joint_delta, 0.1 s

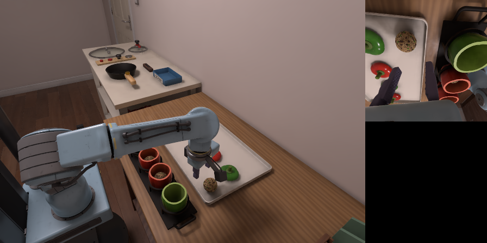R joints 82 42 77 88 -71 100 -141, 458 -312 100, 0 1 -100, -96 -29 0, 49. Torso joints 298. Camera 223 -631 587, 40 70 -59, 87 -50 0

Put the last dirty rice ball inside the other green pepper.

R455529463460477500529500
